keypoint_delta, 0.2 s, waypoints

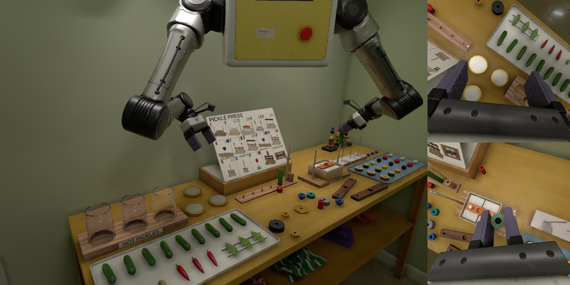R 655 353 1309, -63 71 31, 43 0 90, 20. L -35 315 966, 52 79 -32, -50 -2 -86, 94. Base. Camera 594, 0 31 95, 100 0 0

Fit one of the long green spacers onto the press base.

R500506500509500518491500482 B500500500
